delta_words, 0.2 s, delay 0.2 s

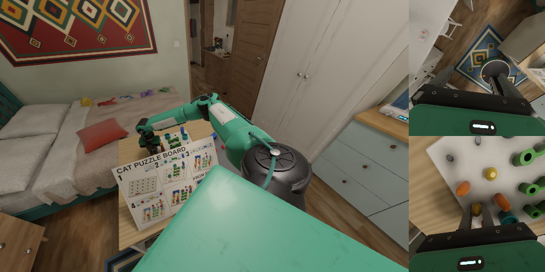R -316 660 556, -2 100 1, 99 2 16, 23. L -644 249 -195, 0 100 0, 57 0 82, 110. Base. Head -55 43. Camera 696, 0 68 73, 100 0 0

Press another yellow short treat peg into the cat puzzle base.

R right 1 down 14 tipaway 0 close 23 L left 1 B500500500
